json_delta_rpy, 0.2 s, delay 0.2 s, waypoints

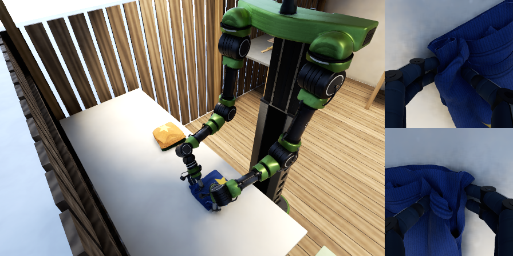R 468 -80 19, 0 9 -100, 0 -100 -9, 43, tips 0 -30 146, 12 30 147, -12 30 147. L 467 68 20, 0 -10 -99, -50 -86 9, 31, tips 0 25 145, 12 -21 147, -12 -24 147. Base. Camera 914 552 1134, -43 -61 -66, -79 62 -5

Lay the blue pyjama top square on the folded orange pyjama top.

{"right": {"position": {"x": -0.3, "y": 2.5, "z": -1.6}, "rotation": {"roll": 0.5, "pitch": -0.4, "yaw": 0.0}, "grip": 0.27, "thumb": {"thumb_x": 0.0, "thumb_y": 5.0, "thumb_z": 0.0}, "index": {"index_x": 0.0, "index_y": -5.0, "index_z": 0.0}, "middle": {"middle_x": 0.0, "middle_y": -5.0, "middle_z": 0.0}}, "left": {"position": {"x": -0.8, "y": -0.9, "z": -1.5}, "rotation": {"roll": -0.1, "pitch": 0.0, "yaw": 0.0}, "grip": 0.17, "thumb": {"thumb_x": 0.0, "thumb_y": -4.9, "thumb_z": 0.0}, "index": {"index_x": 0.0, "index_y": 5.0, "index_z": 0.0}, "middle": {"middle_x": 0.0, "middle_y": 5.0, "middle_z": 0.0}}, "base": {"forward": 0.3, "left": 0.0, "turn_left": 0.0}}
